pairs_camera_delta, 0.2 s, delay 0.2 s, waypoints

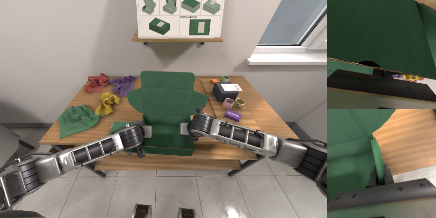R 127 120 570, 2 33 95, 100 5 -4, 14. L -106 98 579, -1 4 100, -100 0 -1, 2. Base. Head 4 47. Camera 528, 0 -68 -73

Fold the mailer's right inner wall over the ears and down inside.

R: position x=+1 y=+6 z=+7 rotation rx=+0.1 ry=-0.4 rz=-0.6 grip=-1 | L: position x=-1 y=+5 z=+5 rotation rx=-0.2 ry=-0.1 rz=-0.3 grip=-2 | base forward=+0 left=+0 turn_left=+0.0 | head pan=+0.0 tilt=-0.1
